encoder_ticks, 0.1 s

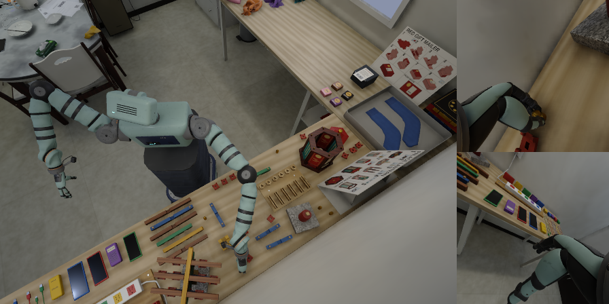R joints 48 147 -74 137 -63 12 171, 315 -460 954, 0 0 -100, 100 0 0, 81, tips 13 -10 103, 18 89 104, 3 90 105. L joints 75 61 -78 61 82 -45 51, 682 394 801, 0 0 -100, -99 -17 0, 8, tips 12 -26 105, 18 -47 106, 3 -47 106. Torso joints 195. Base. Camera 684 387 2052, -44 -3 -90, 1 100 -4
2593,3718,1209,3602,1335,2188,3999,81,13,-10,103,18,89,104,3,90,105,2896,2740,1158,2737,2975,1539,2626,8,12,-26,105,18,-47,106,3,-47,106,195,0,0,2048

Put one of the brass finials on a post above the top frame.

2594,3718,1209,3602,1335,2189,3998,81,13,-10,103,18,89,104,3,90,105,2897,2740,1157,2737,2976,1540,2626,0,13,-31,104,18,-42,105,3,-45,105,194,0,0,2048
